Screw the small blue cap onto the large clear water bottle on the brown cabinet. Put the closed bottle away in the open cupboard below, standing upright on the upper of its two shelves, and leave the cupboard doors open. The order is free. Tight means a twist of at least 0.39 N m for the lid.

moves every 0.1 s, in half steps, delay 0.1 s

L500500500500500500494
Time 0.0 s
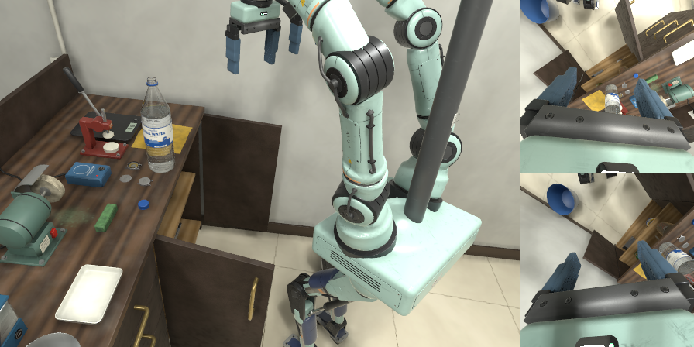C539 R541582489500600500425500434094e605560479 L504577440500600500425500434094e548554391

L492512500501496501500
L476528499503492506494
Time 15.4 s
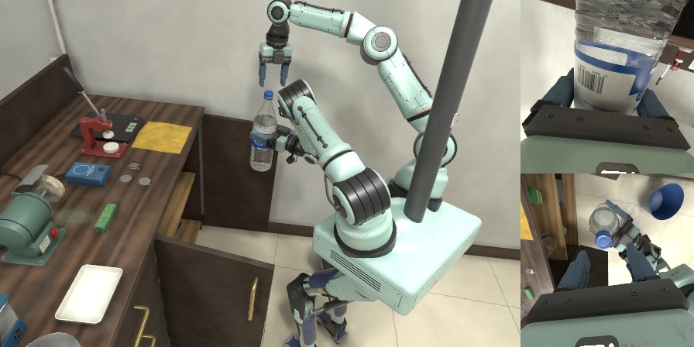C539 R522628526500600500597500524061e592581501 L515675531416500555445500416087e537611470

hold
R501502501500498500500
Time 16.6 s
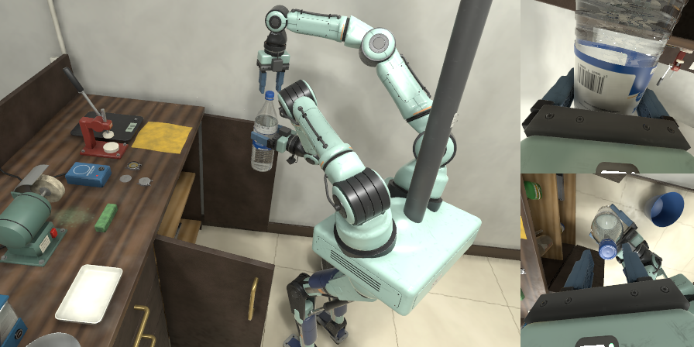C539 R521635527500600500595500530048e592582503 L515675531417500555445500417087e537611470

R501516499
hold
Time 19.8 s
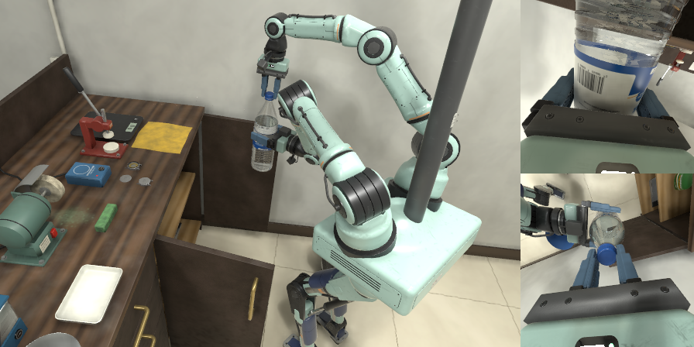C539 R521639527499600501407499535030e588577491 L515675531417501555445501417087e537611470

R501500496497634500500
R501500496497618500500
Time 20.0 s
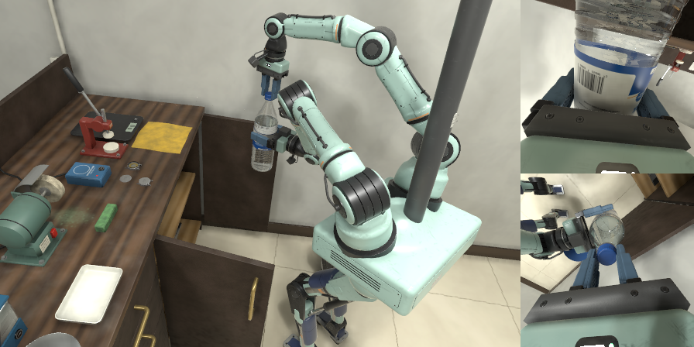C539 R521639528499600501426499568030e587577490 L515675531417501555445500417087e537611470

R500500497497600500500
R500500497497588500500
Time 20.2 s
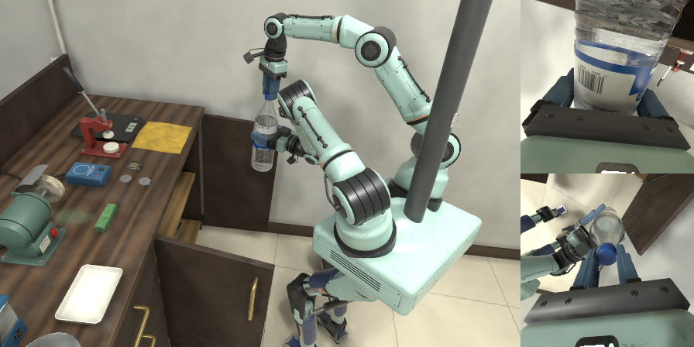C539 R521639527499600501454499589030e586577488 L515675531417501556444501417087e537611470

R501500499497578500500
R501500499497558500500
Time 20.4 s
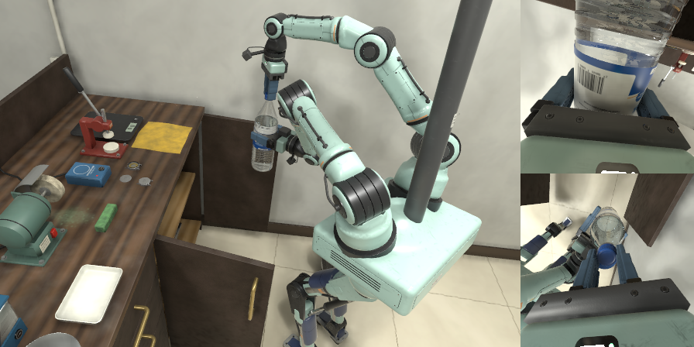C539 R521639527500600501476499597031e585577487 L515675532418501557443501418087e537611470

hold
R501500499
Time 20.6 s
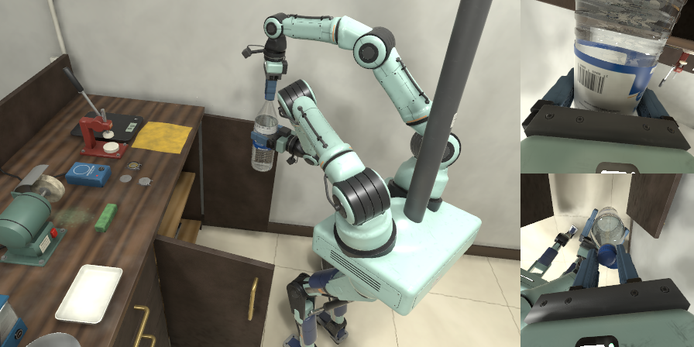C539 R521639527499600500494500600031e585577487 L515675532418500557443500418087e537611470

hold
hold
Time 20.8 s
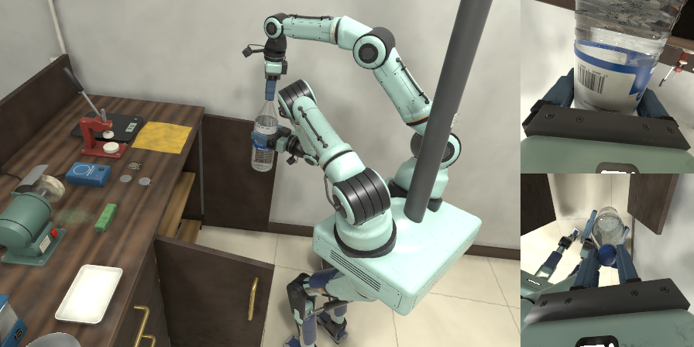C539 R521639527499600500499500600030e585577487 L515675532418500557443500418087e537611470

R501498499500506500500
hold
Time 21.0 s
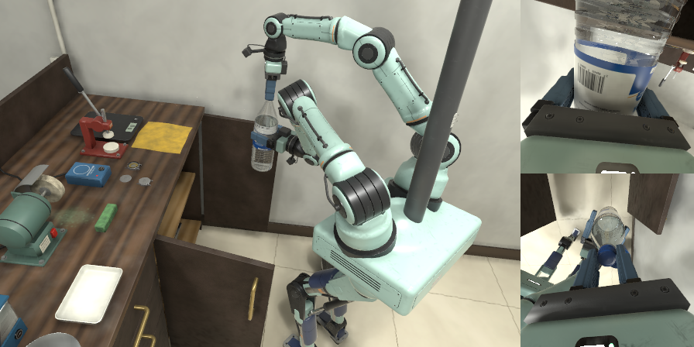C539 R521639527499600500499500600030e585577487 L515675532418500557443500418087e537611470

hold
hold
